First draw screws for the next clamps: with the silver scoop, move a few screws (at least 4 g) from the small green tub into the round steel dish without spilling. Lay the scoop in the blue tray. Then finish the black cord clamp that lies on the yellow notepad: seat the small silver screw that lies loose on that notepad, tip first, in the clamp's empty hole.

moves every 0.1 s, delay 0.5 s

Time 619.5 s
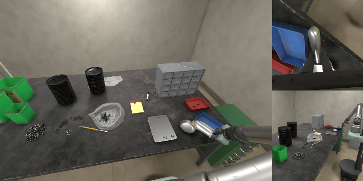C540 R629682347493589544437530429017e606560272

R499489501489500490500
R499484502485500486500
R496482504484500484500e444474553
R495482504484501484500e445482547
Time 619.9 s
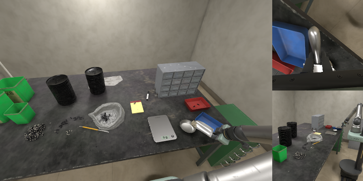C540 R629682347493589544437530429017e605559273

R495483505484501485500e447489542
R493484507485501485500e450495538
R491484508485501484500e454499534
R488484510483501483500e454503533
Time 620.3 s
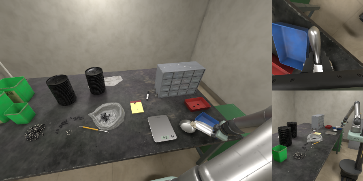C540 R628677348508596527442527423017e586547292

R485483513482501480500e451509535
R482483515481500478500
R480483517482500478500
R478486518482500478500
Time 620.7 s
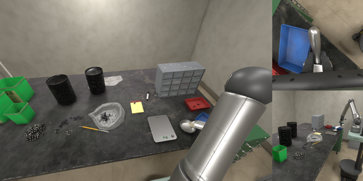C540 R625669350534594501447520418017e564544309

R477488519482500477500
R476491520483500478500
R476494520484500479500
R476496519484500480500
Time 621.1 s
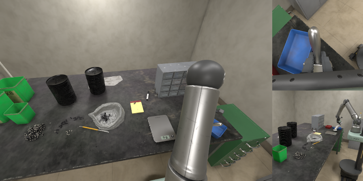C540 R619663356558579479451513414017e543550324

R476498519485500481500
R477500518485500482500
R479503517485499482500
R482504515487499484500
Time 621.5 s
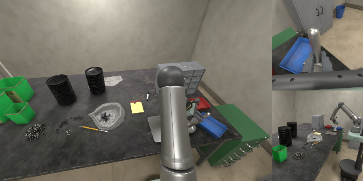C540 R608658364579547462454506412017e526565338

R485504512490500487500
R491502507495500493500
hold
R507496494504500505500
